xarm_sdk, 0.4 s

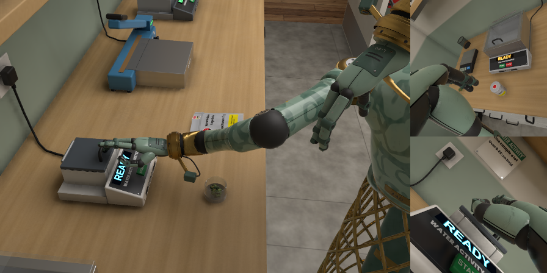R 480 -475 62, 56 -43 -71, 56 -43 71, 24, tips 40 71 67, 22 120 81, 3 95 104. L 346 -46 386, 0 0 -100, -100 0 0, 81, tips 13 10 103, 18 -89 104, 3 -89 105. Camera 755 163 720, -48 -59 -65, -78 63 1
right.set_servo_cartesian([480.4, -475.1, 62.3, 135.1, -0.1, 52.5])
right.set_gripper_position(253)
right.move_thumb(40.3, 71.3, 67.2)
right.move_index(22.2, 120.5, 81.2)
right.move_middle(3.4, 95.3, 104.5)
left.set_servo_cartesian([346.3, -46.1, 386.2, 179.9, 0.1, -90.0])
left.set_gripper_position(850)
left.move_thumb(12.7, 10.3, 103.3)
left.move_index(17.8, -89.0, 104.3)
left.move_middle(3.5, -89.5, 105.3)

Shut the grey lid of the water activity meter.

right.set_servo_cartesian([467.1, -461.4, 68.6, 136.3, -0.1, 52.5])
right.set_gripper_position(258)
right.move_thumb(39.8, 71.3, 67.6)
right.move_middle(3.5, 95.8, 104.0)
left.set_servo_cartesian([346.6, -46.3, 386.2, 179.9, 0.0, -90.0])
